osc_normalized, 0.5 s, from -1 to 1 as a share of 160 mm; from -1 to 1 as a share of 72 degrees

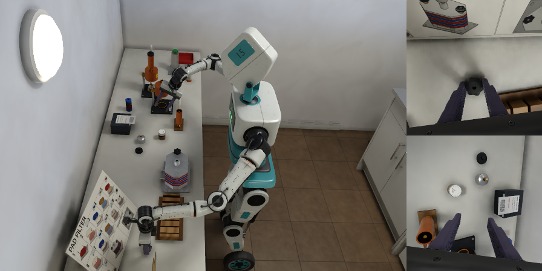R 508 -302 203, 40 -5 -92, 90 -17 40, 60. L 535 508 20, 0 0 -100, -4 -100 0, 37. Base. Camera 416 1392 1553, -7 -73 -68, -100 3 7

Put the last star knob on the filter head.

[0.000, 0.000, 0.000, 0.000, 0.000, 0.000, 0.06, -0.044, -0.169, 0.455, 0.031, -0.073, 0.052, 0.58, 0.000, 0.000, 0.000]
